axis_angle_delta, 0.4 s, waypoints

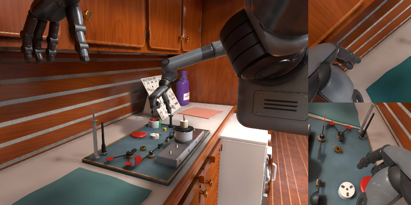R 546 -293 132, -20 9 -98, 42 91 0, 60, tips 17 -6 124, 28 98 125, 6 44 75, -13 40 67. L 428 335 397, 1 0 -100, -100 0 -1, 96, tips 17 13 122, 29 -106 123, 6 -107 125, -18 -107 121. Base. Camera 48 630 390, 49 -85 -20, -87 -50 -1

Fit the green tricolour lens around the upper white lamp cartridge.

right position: 9.8 -12.4 -2.9; rotation: -0.02 -0.03 -1.00 24.5; gripper: 5.9; thumb: 0.0 0.0 0.0; index: 0.0 0.0 0.0; middle: 0.0 0.0 0.0; ring: 0.0 0.0 -0.1
left position: 0.0 0.0 0.0; rotation: 0.06 1.00 -0.06 0.1
